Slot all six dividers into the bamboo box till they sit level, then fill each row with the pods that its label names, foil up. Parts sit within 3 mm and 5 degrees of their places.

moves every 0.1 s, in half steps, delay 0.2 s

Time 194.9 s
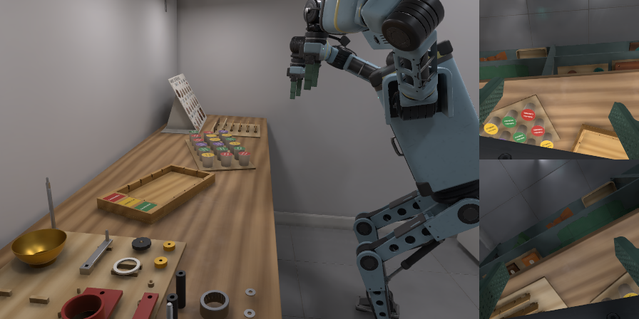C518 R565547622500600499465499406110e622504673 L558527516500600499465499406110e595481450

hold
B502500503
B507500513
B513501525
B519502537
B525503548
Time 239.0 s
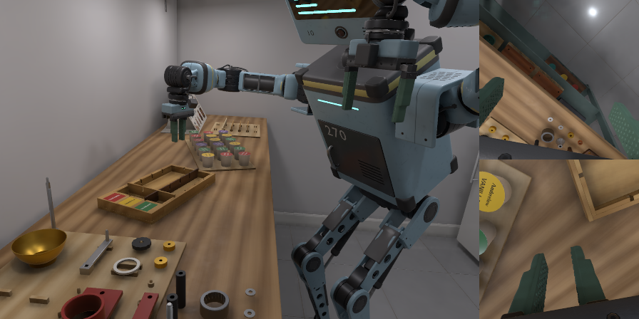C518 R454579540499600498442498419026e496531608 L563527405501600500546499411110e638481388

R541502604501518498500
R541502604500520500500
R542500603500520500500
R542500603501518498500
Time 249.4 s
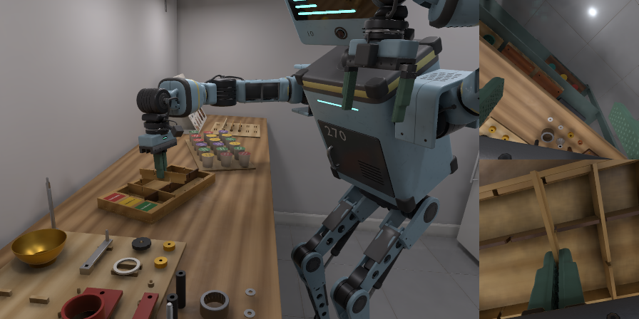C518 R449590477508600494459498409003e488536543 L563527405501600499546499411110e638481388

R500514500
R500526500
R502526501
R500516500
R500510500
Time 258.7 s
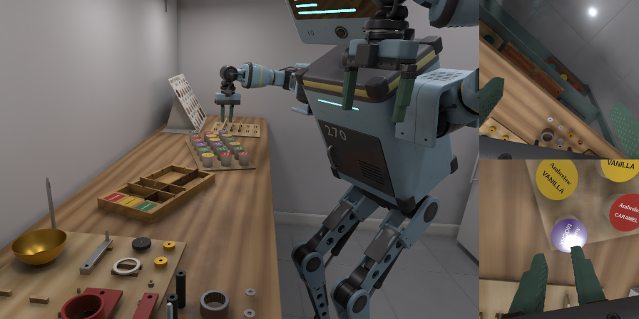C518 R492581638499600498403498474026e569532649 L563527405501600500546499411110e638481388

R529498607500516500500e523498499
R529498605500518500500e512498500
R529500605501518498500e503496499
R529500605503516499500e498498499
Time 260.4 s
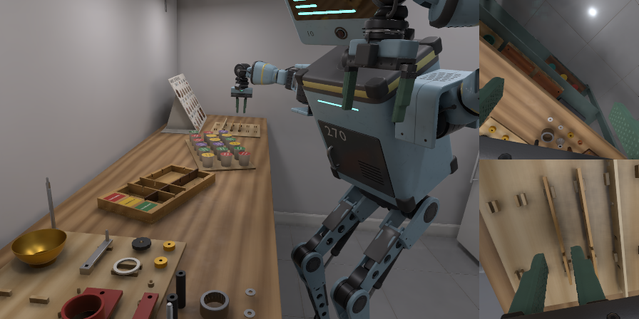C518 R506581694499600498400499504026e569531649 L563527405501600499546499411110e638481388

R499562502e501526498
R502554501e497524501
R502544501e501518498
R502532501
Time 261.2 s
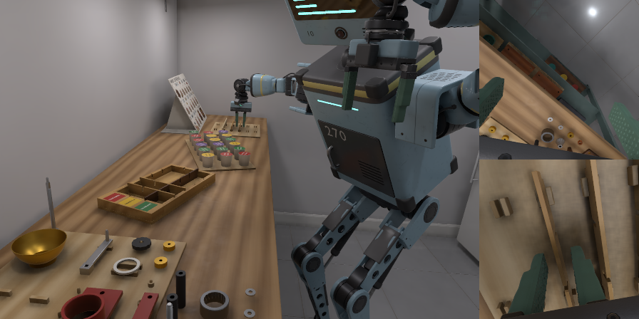C518 R506601694499600498400499504026e568538649 L563527405501600500546499411110e638481388

R500500500500500500474
hold
hold
hold
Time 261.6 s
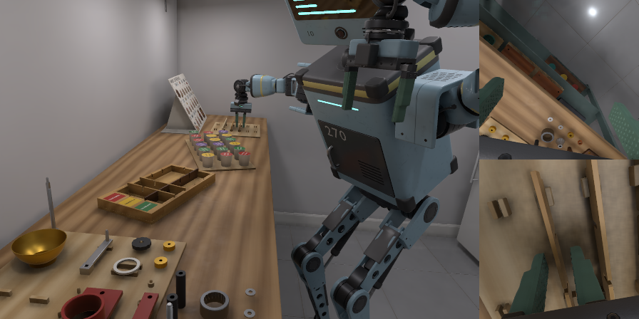C518 R506601694499600498400499504010e568538649 L563527405501600499546499411110e638481388

hold
hold
R500480500
R499458497
R499438490500498500500
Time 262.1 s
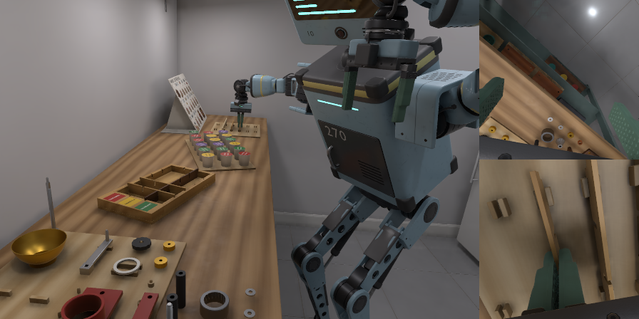C518 R506601694499600498400499504003e568538649 L563527405501600499546499411110e638481388

R495428477500496500500e511480501
R486436447500490500500e518484501
R478452420500484500500e523488499
R474474402500482500500e519494499
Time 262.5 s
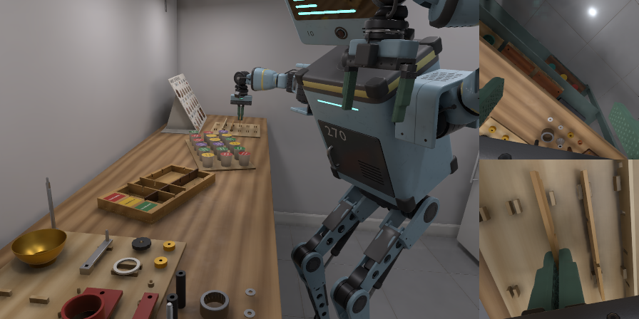C518 R505587690498600499400498502003e571533649 L563527405501600499546499411110e638481388

R473490394500482500500e512500500
R472498392500482500500e504504500
R470500392498482499500e493502501
R471502391498482499500e481502501
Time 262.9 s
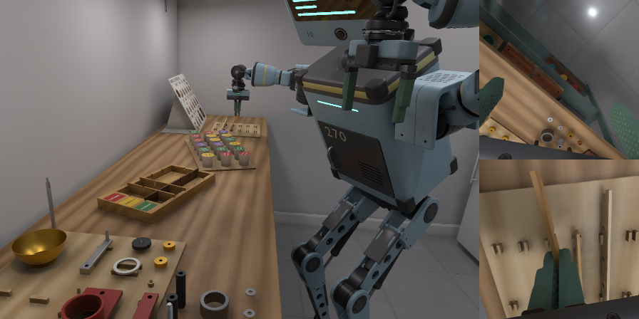C518 R500582669498600500401498488003e575532649 L563527405501600499546499411110e638481388

R469500390500482500500e481502501
R471498391499482502500e468500501
R471500391497482501500e459500500
R471500391497482501500e453500499
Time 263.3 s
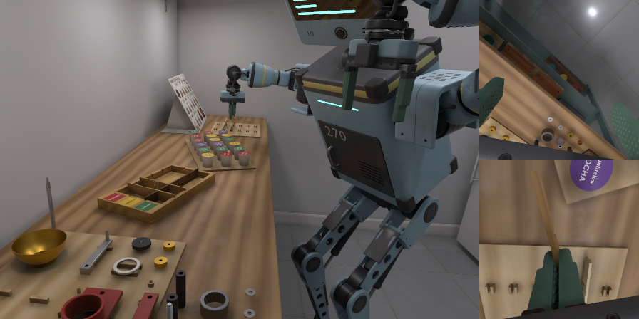C518 R495582648499600500403499476003e572532649 L563527405501600499546499411110e637481388

R471500391500482500500e446502498
R471500391500482500500
R471498391500482500500
R472498392500482500500
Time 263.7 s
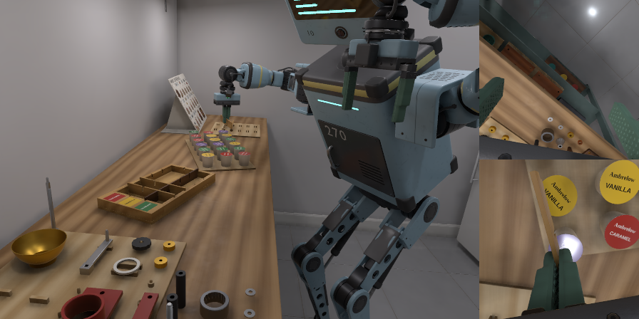C518 R488581621499600499408499462003e558532648 L563527405501600499546499411110e638481388

R472498392497482501500
R471500391497484501500
R471500391500484500500
R472498392500482500500
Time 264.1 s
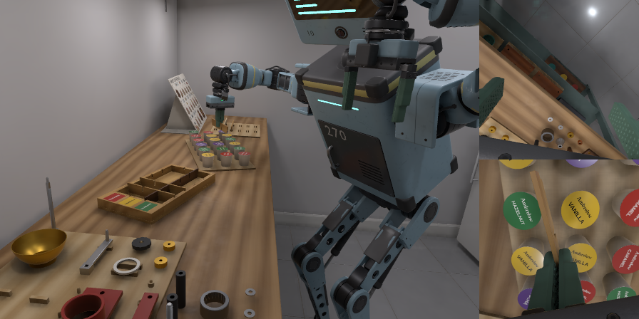C518 R482581597499600499414499450003e540531644 L563527405501600499546499411110e638481388

R472498392499482502500
R472498392499482502500
R472498392500482500500
R472498392500482500500e414496428
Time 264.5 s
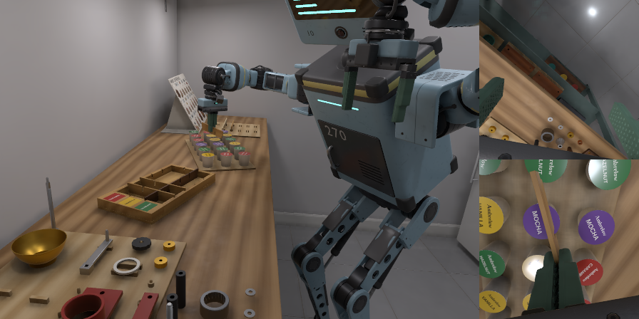C518 R476580573499600499421499439003e520531633 L563527405501600499546499411110e638481388

R472500392499482502500
R471498391497482501500
R472500392498482499500
R472498392500482500500
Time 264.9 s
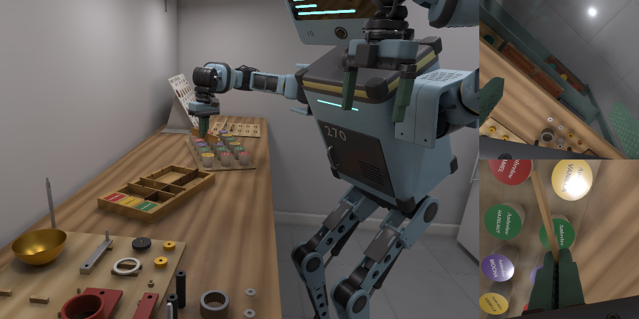C518 R470580550499600500430499428003e502531616 L563527405501600499546499411110e637481388

R472498392499482502500
R474498393499482502500
R474498393500482500500
R474498393500482500500e469492394
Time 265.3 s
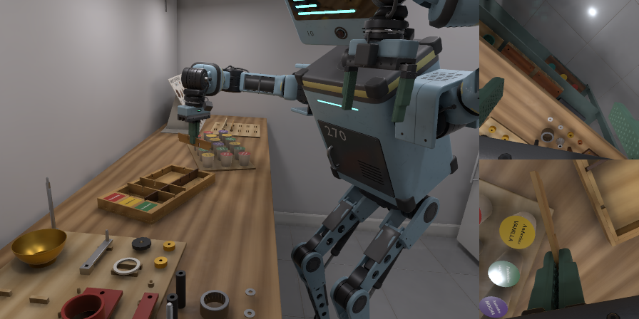C518 R465579529499600499439499421003e493531600 L563527405501600499546499411110e637481388

R474500393499482502500e478490395
R474498402499484502500
R477498412499486502500
R483502431500488500500
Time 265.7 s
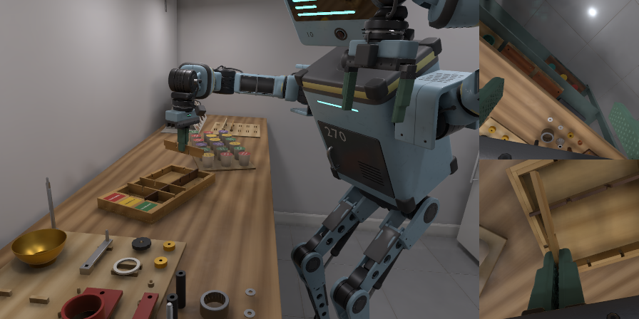C518 R458579503499600500452499412003e485530572 L563527405501600499546499411110e638481388

R487500448500492500500
R492500473499496502500
R498500492
hold
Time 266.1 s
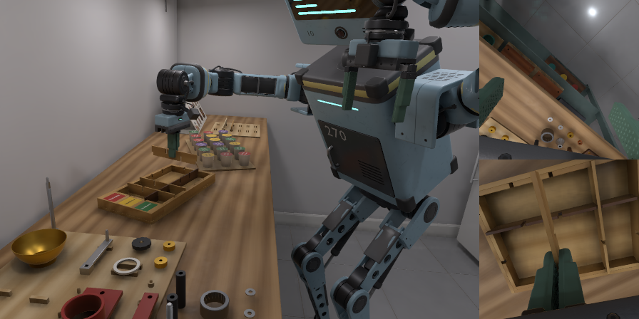C518 R455579488499600500459499409003e485530559 L563527404501600499546499411110e638481388

hold
hold
hold
R501526503497500494500
R502550501496500486500
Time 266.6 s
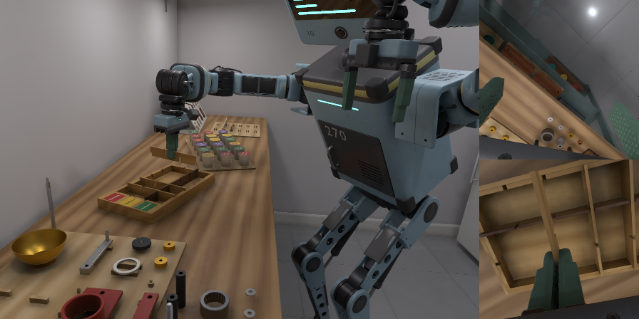C518 R454579488498600499459499409003e485530559 L563527405501600499546499411110e638481388

R502558501494500485500
R503548499493500487500
R502528501
hold
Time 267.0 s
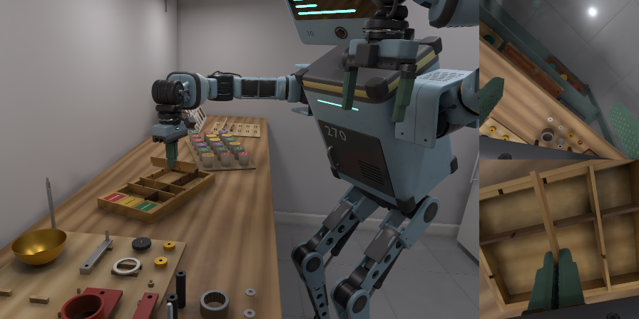C518 R455588488507600496459499409003e485537559 L563527405501600500546499411110e638481388

R500500500
hold
R500502500
R500512500
R500524500
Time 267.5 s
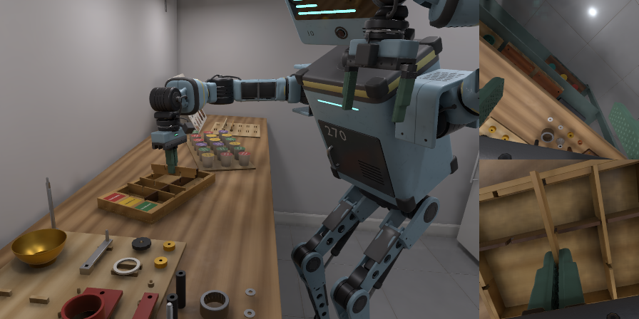C518 R455591489509599495459499409003e485537559 L563527405501600499546499411110e638481388

R499524502501498498500
R499518502
R500510500498500499500
R500508500
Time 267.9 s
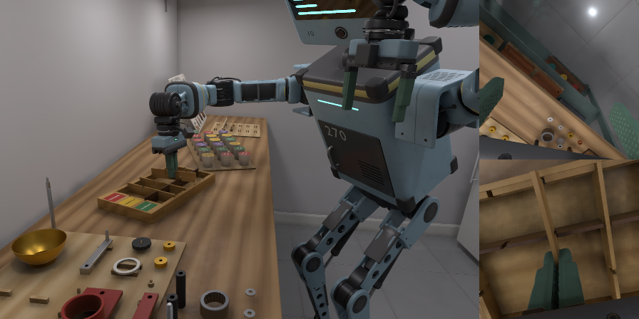C518 R455594489509599495459499409003e485539559 L563527405501600499546499411110e638481388

R500506500499500497500
hold
hold
hold
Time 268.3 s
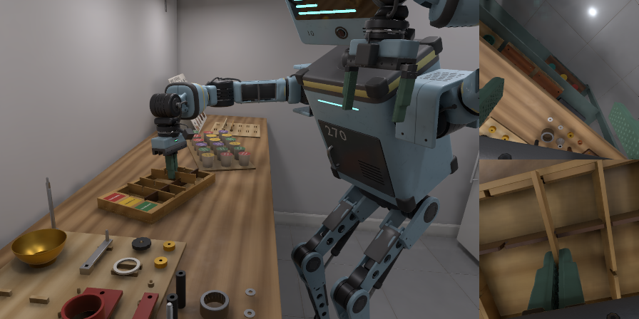C518 R455595488509599495459499409003e485539559 L563527405501600499546499411110e638481388

R502506501499502497500
R502506501499504497500
R502506501499504497500
R503506504499504497500
R503506504499504497500
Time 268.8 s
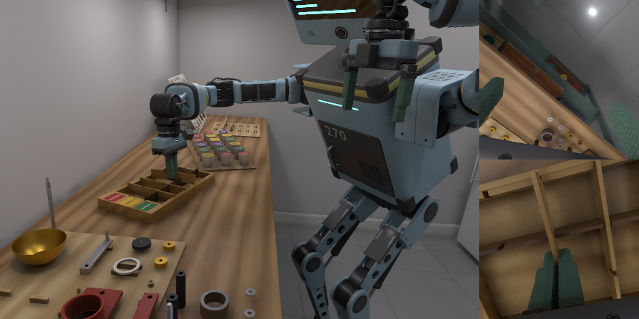C518 R455595488508600495458499409003e485539559 L563527404501600499546499411110e638481388

R503504504500504496500
hold
R502506501
R502506501499502497500
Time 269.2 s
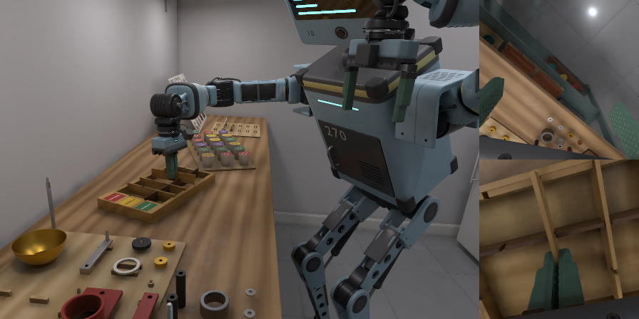C518 R455595489509599495456499410003e485539560 L563527404501600499546499411110e638481388

hold
hold
R502506501500498496500
R503506499500494496500
R503506499499494497500
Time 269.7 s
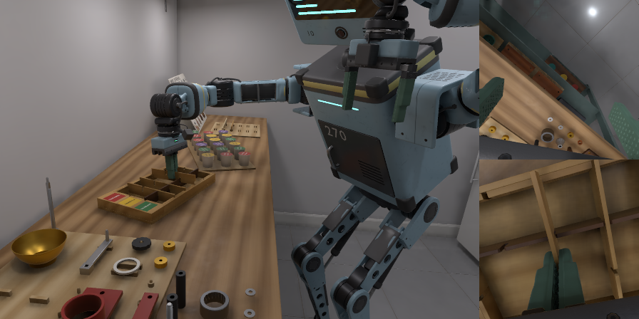C518 R455595489508599494456499410003e485539559 L563527405501600499546499411110e638481388

R501504498499494497500
R501504498499494497500
R502504496499494497500
R502504496497494496500
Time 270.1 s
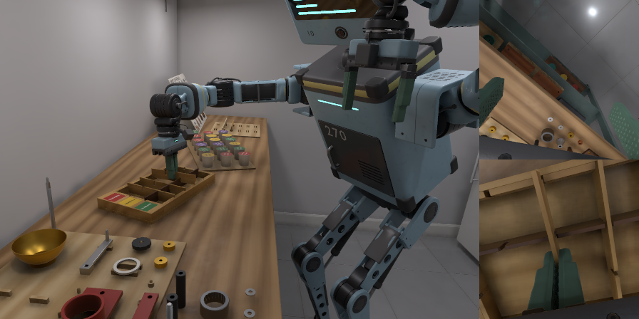C518 R455595489509599495459500409003e486539559 L563527405501600499546499411110e638481388

R504504497497492496500
R501502498
R501502498500494500500
hold
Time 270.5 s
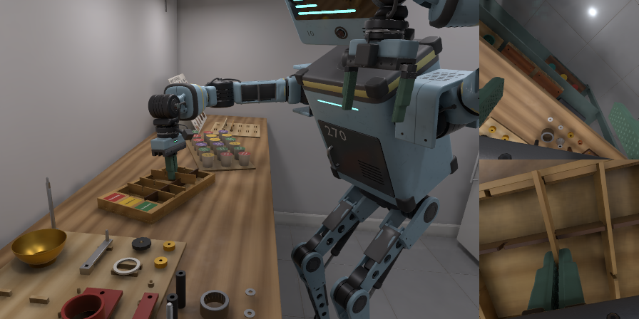C518 R455596488511599495461499408003e486540559 L563527405501600499546499411110e638481388

R501502498500494500500
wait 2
R499502502498500499500
R496504503498506499500
hold
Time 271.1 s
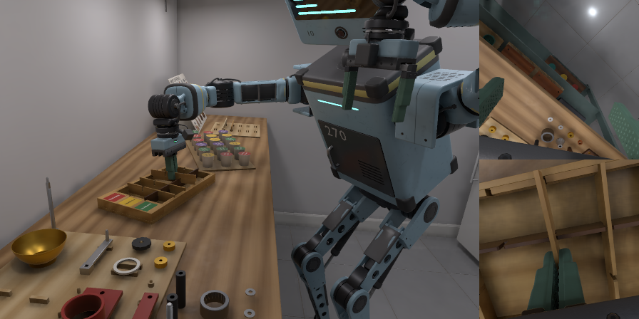C518 R455596488511599495462499408003e486540558 L563527405501600499546499411110e638481388

R496502503502502501500
R497504501503500506500
R498508499505500512500
R500510500506500515500
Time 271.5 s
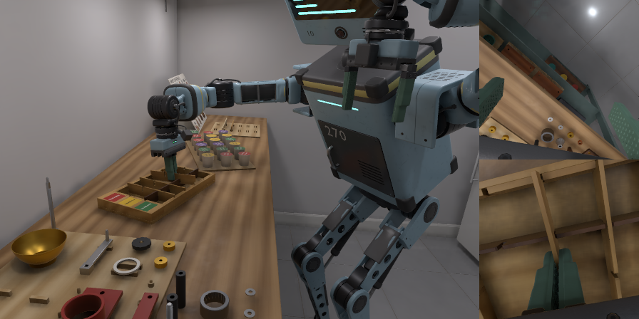C518 R454596489511599494459499409003e486540559 L563527405501600499546499411110e638481388

R502508501505500512500
hold
hold
R501506498501500503500
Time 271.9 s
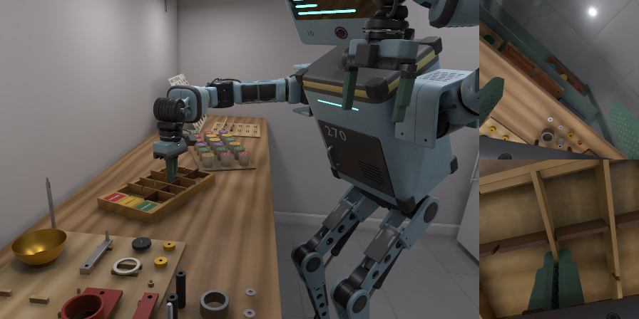C518 R454598489501600498459499409003e486540559 L563527405501600499546499411110e638481388

R503510499
R503510499
R503510499502500501500
R503510499
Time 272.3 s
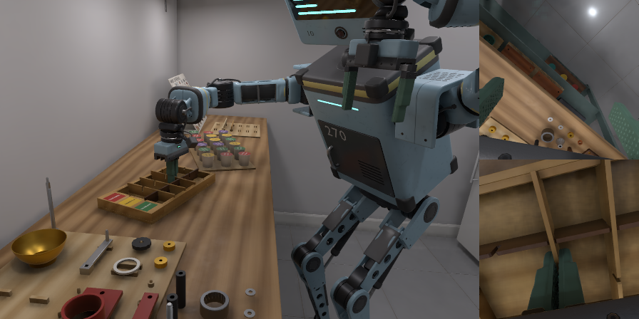C518 R454599489500600498459499409003e486540559 L563527405501600499546499411110e637481388

hold
hold
R500500500500500500500
hold
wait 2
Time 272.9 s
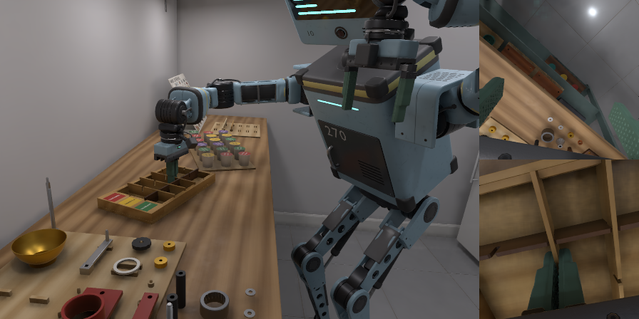C518 R454599489500600499459499409003e486540559 L563527405501600499546499411110e638481388

R500500500500500500523
hold
hold
hold
R500494500
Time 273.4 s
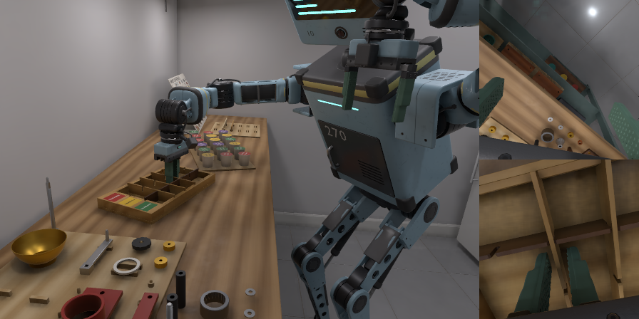C518 R454599489500600499459499409025e486540559 L563527405501600499546499411110e638481388

R503476499
R503456504
R505436516502504501500
R508432539502508501500
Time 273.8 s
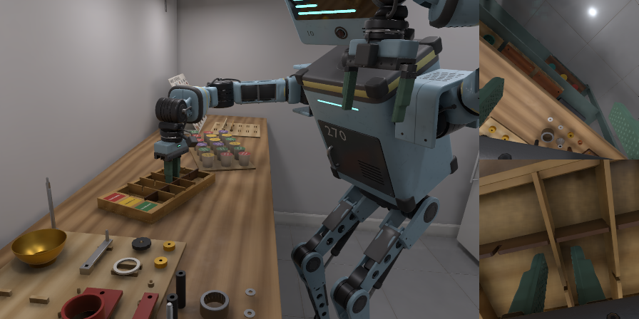C518 R454596489500600499459499409026e485538560 L563527405501600499546499411110e638481388

R514446571500512500500
R516468595500516500500
R518486605498518499500
R521496607498518499500
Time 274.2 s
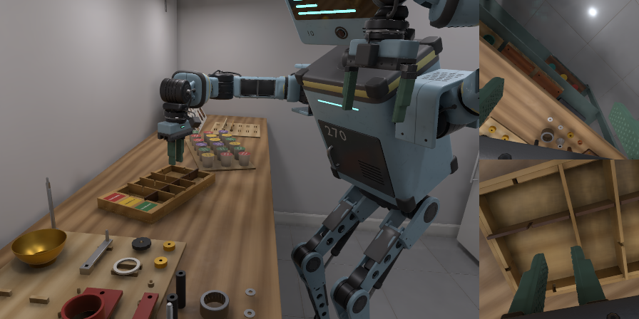C518 R457583500499600499453499412026e485533575 L563527404501600500546499411110e638481388

R523500608501518498500
R523500608501518498500
R520500609500518500500
R520500609500518500500e548492592
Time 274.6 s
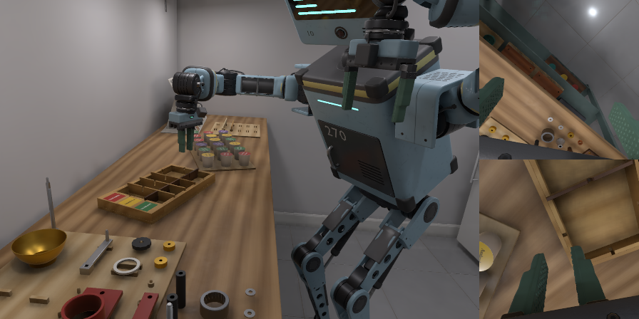C518 R462582523499600499441499419026e491533598 L563527405501600500546499411110e638481388

R520500609501518498500
R523498608501518498500
R523498608501518498500
R522500610501518498500
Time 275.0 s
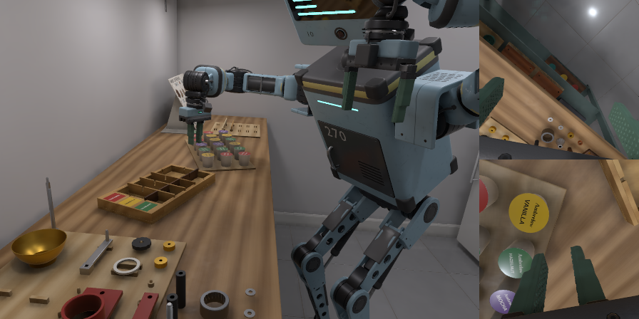C518 R466582547499600498431498428026e504533618 L563527405501600500546499411110e638482388

R520500609500518500500
R521498607502516501500
R521498607503516499500
R521500607501518498500
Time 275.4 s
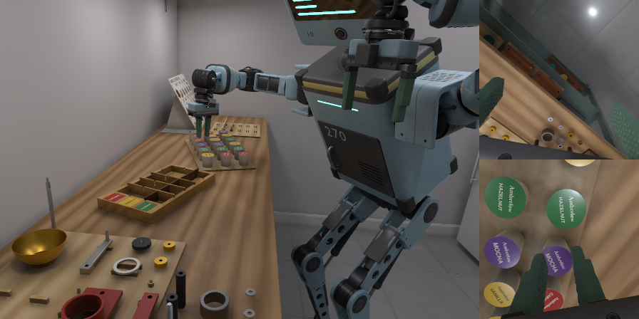C518 R471582571499600498421498438026e521532634 L563527405501600500546499411110e638481388

R523500608500518500500
R523498608500518500500
R523498608500518500500e578496529
R521498607501518498500e573500524
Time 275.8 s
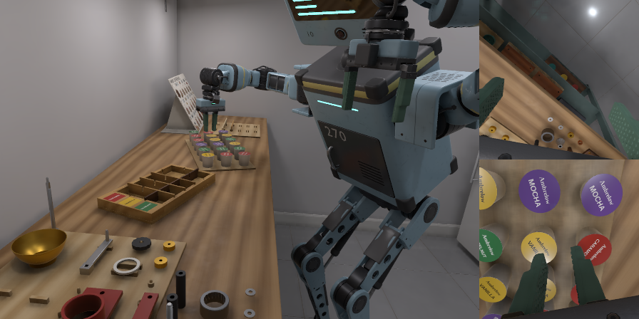C518 R475582591499600498415498447026e534531642 L563527405501600500546499411110e638481388

R523498608501518498500e566502517
R523498608500518500500e561500513
R523500608500518500500e556502510
R522498605502516501500
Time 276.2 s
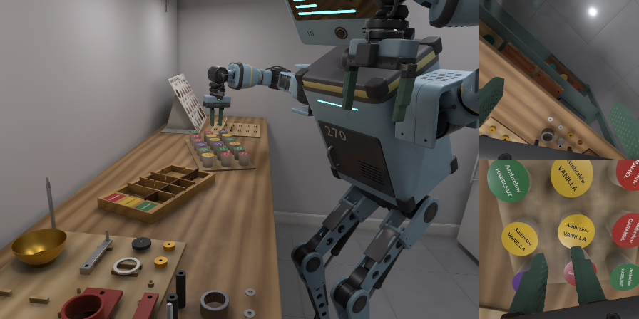C518 R480582615499600498409498460026e550531647 L563527405500600499546499411110e638481388

R522498605503516499500
R524500606501518498500
R521498607500518500500e524502502
R521498607500518500500e518504501
